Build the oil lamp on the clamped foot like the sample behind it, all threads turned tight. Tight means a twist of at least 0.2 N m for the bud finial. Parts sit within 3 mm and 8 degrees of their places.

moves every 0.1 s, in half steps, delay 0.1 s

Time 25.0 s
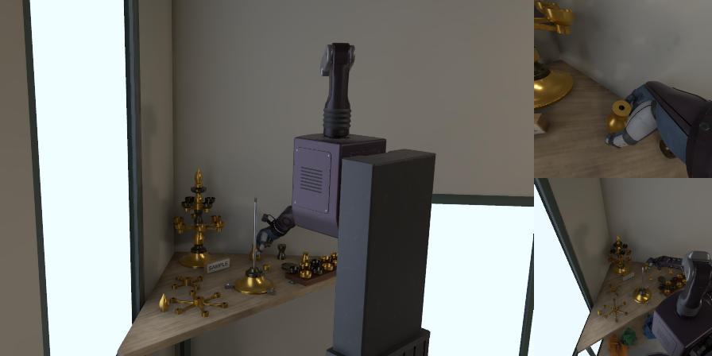C511 R493667738451587489477500597036t513506605i512573606m505536562r492534555l482533550e562597680

hold
Rt500510500i500488500
Ri500498500
R502498496t500506499i501491498m501500499l500500499
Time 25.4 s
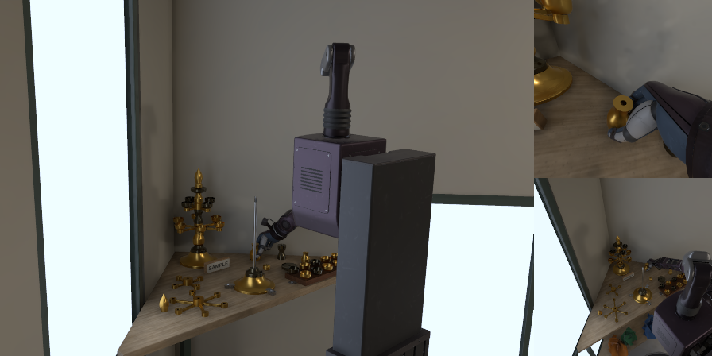C511 R493669738451587489477500597024t513514605i512564606m505536562r492534555l482533550e561598679

Rt501514497i502483496m501500497r500500498l500500498
Rt502520495i503476494
Ri503479494m500500497r500500497l501500498
Rt502524494i503476493m500500497l501501498
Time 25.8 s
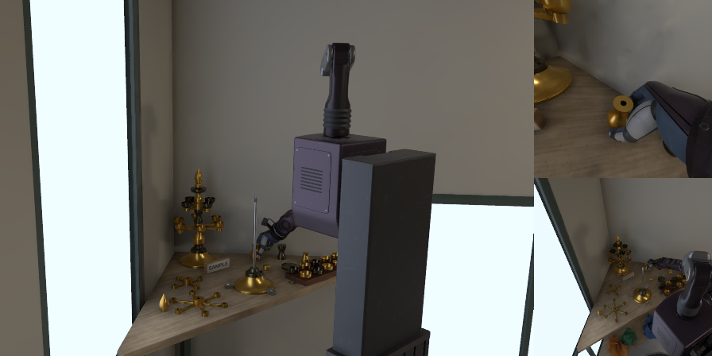C511 R493669738452587489478500597022t513515605i513562605m506536559r492534553l483533548e561598679

Rr500500498
Rm500500497r500500498l500500498
hold
Rm500500497r499500498l500500498
hold
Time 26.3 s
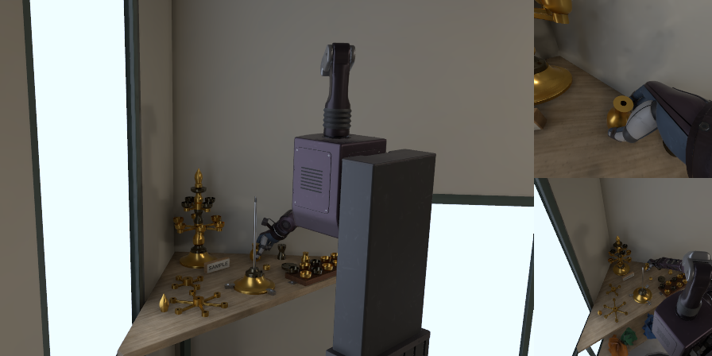C511 R493669738452587489478500597022t513515605i512562605m506536554r492533550l482533545e561598679

Rm500501498r500500498l500501498
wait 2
R500462496500496500500t501524494r500501499l500501499
R499428493500492500500
R498400478502488501500
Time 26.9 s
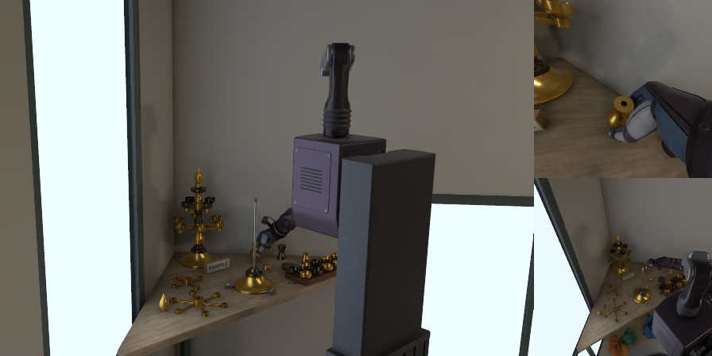C511 R493663738452587488475500597023t513515605i512562605m506537553r492534548l482535543e565595681

R498394458500486500500
R496392442500488500500r499501499e567450515
R493394432499488502500e558452511
R491398427499490502500e551456508
